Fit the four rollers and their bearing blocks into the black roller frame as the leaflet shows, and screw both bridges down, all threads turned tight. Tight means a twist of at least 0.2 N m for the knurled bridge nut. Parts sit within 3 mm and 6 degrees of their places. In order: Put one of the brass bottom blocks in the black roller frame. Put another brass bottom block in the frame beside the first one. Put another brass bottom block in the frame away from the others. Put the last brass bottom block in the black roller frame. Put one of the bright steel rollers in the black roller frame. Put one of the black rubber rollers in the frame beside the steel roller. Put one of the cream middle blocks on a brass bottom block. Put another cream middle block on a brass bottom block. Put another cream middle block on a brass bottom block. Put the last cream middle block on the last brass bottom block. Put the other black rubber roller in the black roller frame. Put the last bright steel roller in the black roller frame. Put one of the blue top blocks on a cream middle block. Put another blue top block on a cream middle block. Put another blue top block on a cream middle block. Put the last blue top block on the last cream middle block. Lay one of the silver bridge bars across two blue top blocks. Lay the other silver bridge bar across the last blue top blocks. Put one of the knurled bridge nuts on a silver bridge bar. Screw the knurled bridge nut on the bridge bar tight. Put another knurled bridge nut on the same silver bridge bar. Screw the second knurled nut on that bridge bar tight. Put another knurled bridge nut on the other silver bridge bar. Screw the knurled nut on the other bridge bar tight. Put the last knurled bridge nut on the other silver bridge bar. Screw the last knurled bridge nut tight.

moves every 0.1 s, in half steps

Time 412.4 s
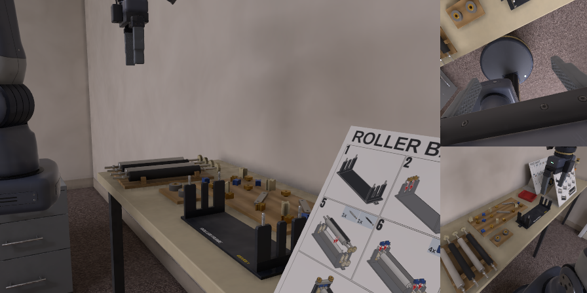C510 R452493475501600500536500407110e370425491

hold
B503497502
B512491506
B523482512
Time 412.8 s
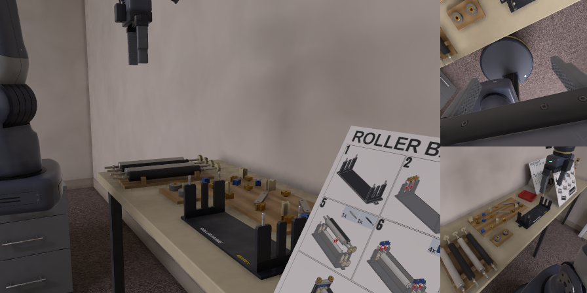C510 R455493475501600500537500407110e372425490

B533474517
B540469521
B544466524
B545464524
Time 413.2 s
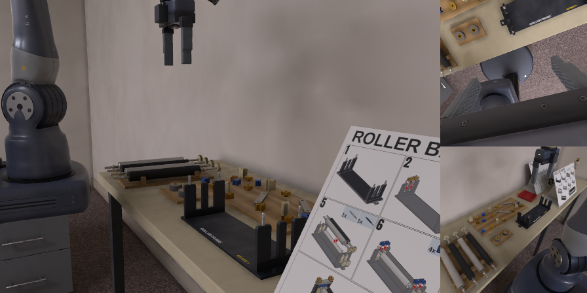C510 R475493476501600500543500410110e393425486

B544466523
B539470521
B532476517
B521483511
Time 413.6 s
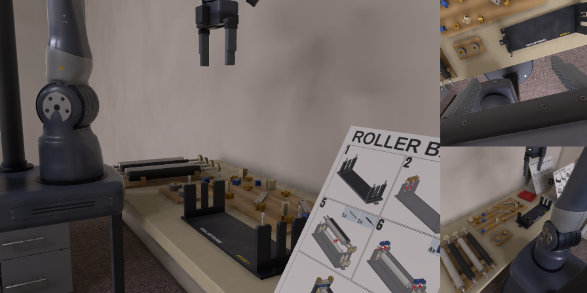C510 R499493477500600500549500413110e413425482

B510492505
hold
hold
hold
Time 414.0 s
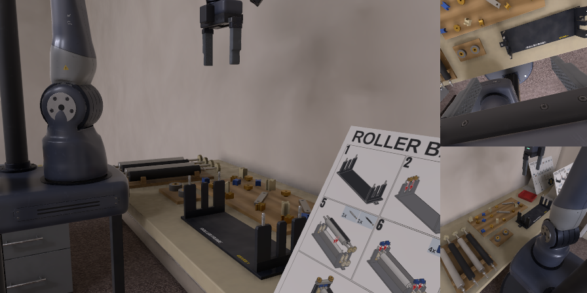C510 R500493477501600500549500413110e416425482

hold
hold
hold
R512520495500500500460
R528542492500500500460
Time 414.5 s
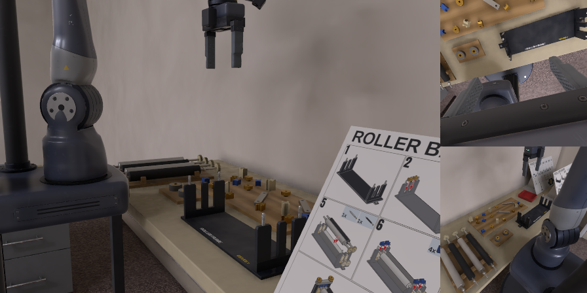C510 R502496477500600500549500413101e418425481

R543562488500502500460
R552576487500502500460
R557586484500502500460
R558588482500502500460
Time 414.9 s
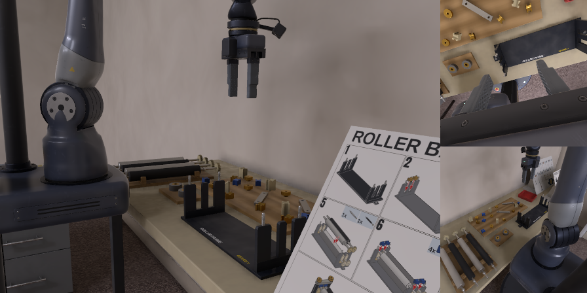C510 R513513474500600500548500412065e432427480

R558588482500500500460
R557586484501500498465
R557590484499502498500
R555592483
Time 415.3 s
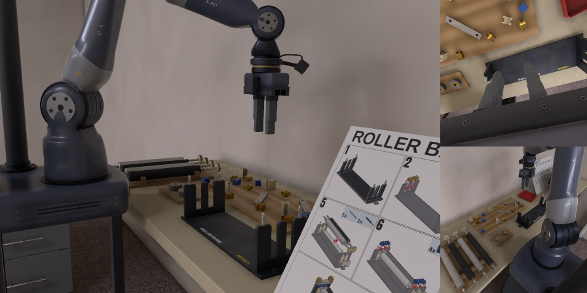C510 R526533471500600500547500412029e450433478

R553594485501502498500
R548594487
R541594488
R535592490498502499500
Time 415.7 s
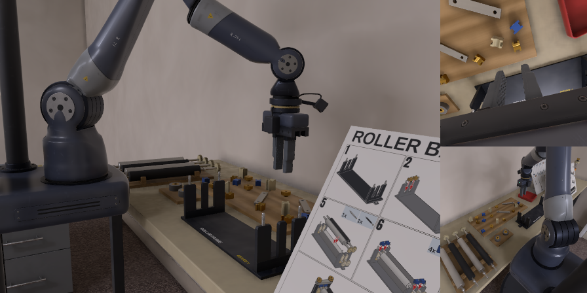C510 R536554468500600500546500411026e468443475

R523580492
R511566497
R505550497501500498500
R500534500
